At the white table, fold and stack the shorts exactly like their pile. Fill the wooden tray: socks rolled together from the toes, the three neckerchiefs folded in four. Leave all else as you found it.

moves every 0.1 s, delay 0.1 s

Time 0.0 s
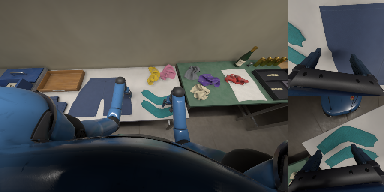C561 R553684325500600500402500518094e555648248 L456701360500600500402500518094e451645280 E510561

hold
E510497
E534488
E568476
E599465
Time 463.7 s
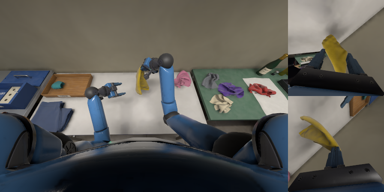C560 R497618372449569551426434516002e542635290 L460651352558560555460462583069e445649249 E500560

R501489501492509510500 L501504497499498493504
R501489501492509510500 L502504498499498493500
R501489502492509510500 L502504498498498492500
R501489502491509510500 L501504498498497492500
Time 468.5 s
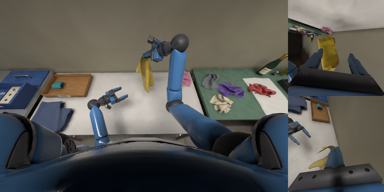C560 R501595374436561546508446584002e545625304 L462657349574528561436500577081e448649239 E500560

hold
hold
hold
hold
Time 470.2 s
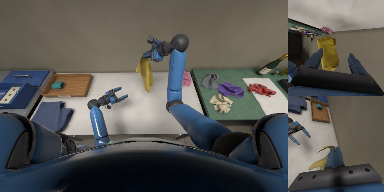C560 R501595374436561546508446584002e545625304 L462657349574528561436500577081e448649239 E500560

hold
hold
hold
hold
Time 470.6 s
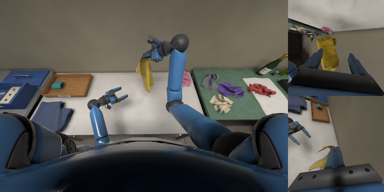C560 R501595374436561546508446584002e545625304 L462657349574528561436500577081e448649239 E500560

hold
hold
hold
hold
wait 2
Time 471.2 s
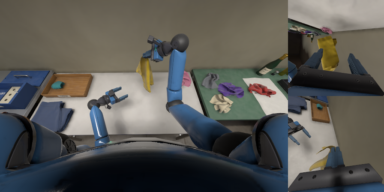C560 R501595374436561546508446584002e545625304 L462657349574528561436500577081e448649239 E500560

hold
hold
hold
hold
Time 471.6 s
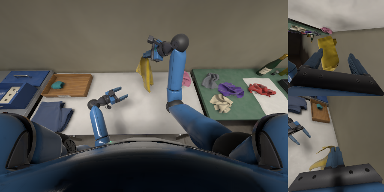C560 R501595374436561546508446584002e545625304 L462657349574528561436500577081e448649239 E500560

hold
hold
hold
hold
hold
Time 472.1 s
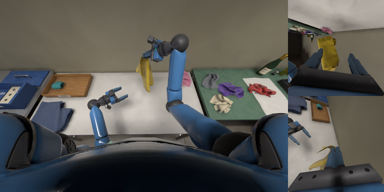C560 R501595374436561546508446584002e545625304 L462657349574528561436500577081e448649239 E500560

hold
hold
R499500500500503500500 L501497501500498500496
R498501501500506500500 L501495501501495500493
R496502502500507500500 L501494501501494500500
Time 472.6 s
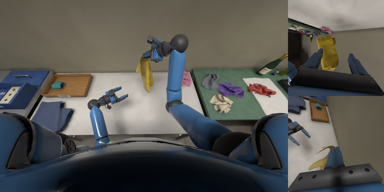C560 R500595374438562548511446583002e544626303 L462656350572527564434499575081e449649238 E500560

R495502502500508500500 L501494502500494500500
R495503502500508500500 L501493503500495500500
R495504503500507500500 L501493503500495500495
R495504503500507500500 L501492503500494499500
